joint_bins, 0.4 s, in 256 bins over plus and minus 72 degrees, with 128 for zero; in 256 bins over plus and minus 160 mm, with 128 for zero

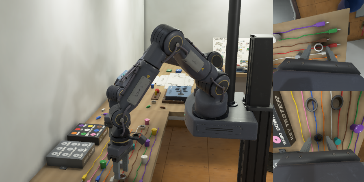R joints -36 89 18 46 -38 65 -29, 469 232 32, 0 -1 -100, -100 0 0, 51. L joints 40 40 -4 94 -22 35 -41, 388 500 33, 0 0 -100, 26 96 0, 51. Torso joints 569. Base. Camera 122 1488 640, 19 -94 -28, -98 -20 -2

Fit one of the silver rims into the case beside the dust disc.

128 129 128 127 128 127 128 119 128 130 128 127 128 127 128 119 128 128 128 128
